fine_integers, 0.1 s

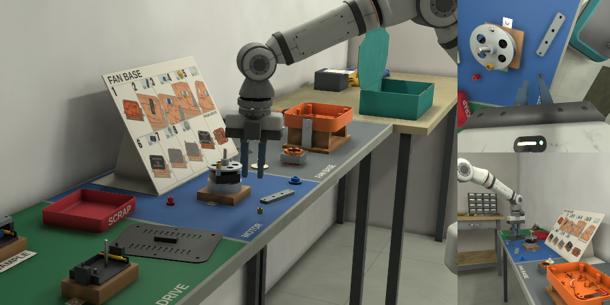R 463 472 86, 0 0 -100, -83 -56 0, 20. Camera -414 1533 498, 64 -72 -26, -74 -67 2
46295,47216,8571,27743,-14734,-9,2049

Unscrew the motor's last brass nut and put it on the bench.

47822,47355,9546,26427,-16981,-10,2049
